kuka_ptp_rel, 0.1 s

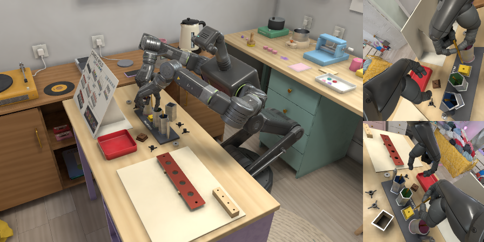R joints 137 35 -82 103 -81 74 -139, 526 -43 163, -8 11 -99, 82 58 0, 0, tips 18 36 107, 19 52 108, 6 44 67, -10 42 59, -21 41 54. L joints 135 37 -82 94 98 -75 23, 583 67 166, 0 0 -100, -77 64 0, 44, tips 15 -17 124, 24 -76 125, 6 -76 125, -10 -40 66, -21 -39 60. Torso joints 70. Base. Camera 1010 1127 878, -40 -72 -57, -88 48 0

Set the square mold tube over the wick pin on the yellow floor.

R: PTP_REL {A1 0.01, A2 0.47, A3 -1.06, A4 1.14, A5 -0.52, A6 -1.15, A7 0.56}
R: GRIP(0.2)
L: PTP_REL {A1 0.36, A2 -0.05, A3 0.05, A4 0.02, A5 0.01, A6 -0.25, A7 0.34}
L: GRIP(44.0)
SET_torso({t1 -0.9})
